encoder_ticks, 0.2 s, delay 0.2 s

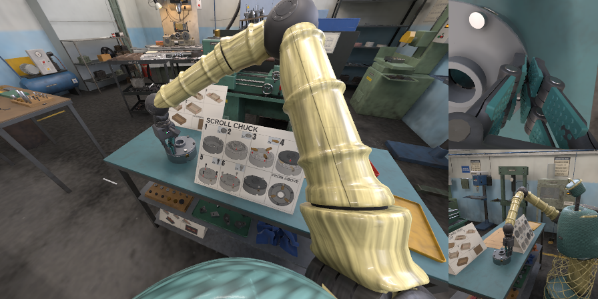R joints 128 14 45 97 -51 -58 33, 744 22 83, 1 1 -100, -41 91 1, 6. Torso joints 557. Base. Head -20 40. Camera 130 -30 555, 72 -27 -64, -35 -94 0
3510,2204,2565,3155,1470,1389,2420,6,557,0,0,2048,1816,2504

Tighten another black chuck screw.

3582,2121,2450,3156,1620,1468,2939,5,557,0,0,2048,1817,2504
